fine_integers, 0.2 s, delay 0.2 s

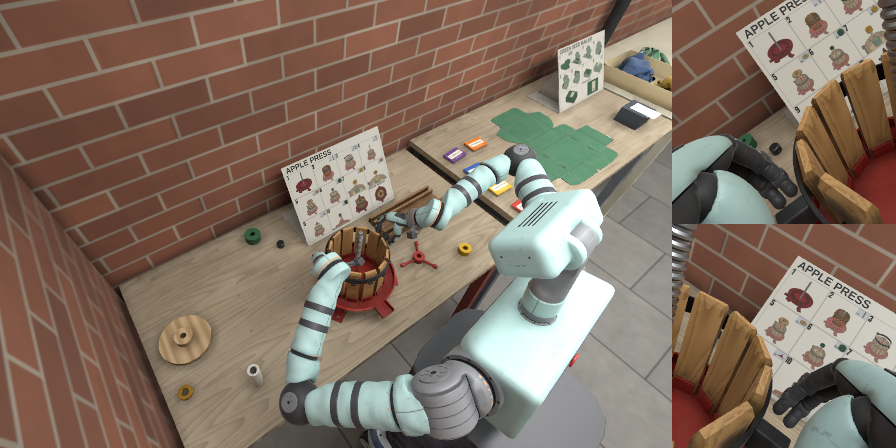R 490 -103 176, 11 29 -95, 99 -8 9, 43, tips 13 10 104, 18 66 106, 4 64 105. L 512 119 180, -4 -26 -97, -99 12 1, 27, tips 12 -20 104, 17 -59 105, 3 -60 105. Base. Camera 79 527 1092, 46 -46 -76, -68 -73 3
49002,-10336,17623,-21655,-20324,-4209,4252,1285,1017,10441,1790,6610,10597,378,6448,10531,51159,11934,18036,19397,-21924,2472,2737,1241,-1963,10426,1741,-5937,10524,313,-5982,10531,0,0,0

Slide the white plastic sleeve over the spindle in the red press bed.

49017,-10324,17620,-21653,-20326,-4209,3968,1287,1321,10445,1742,6567,10564,382,6523,10528,51158,11931,18891,19395,-21924,2474,2753,1253,-1875,10433,1737,-5915,10522,316,-5999,10528,-1,-6,-2
